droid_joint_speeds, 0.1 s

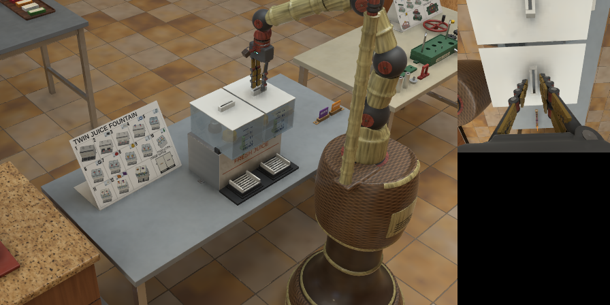R joints -18 -8 26 100 0 60 108, 478 148 380, 1 0 -100, 100 0 1, 28. Torso joints 192. Base. Camera -982 1626 1616, 59 -53 -61, -66 -75 1

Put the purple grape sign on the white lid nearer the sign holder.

[0.27, -0.10, -0.12, -0.04, 0.00, 0.28, -0.18, 0.82, 0.000, 0.000, 0.000, 0.00]
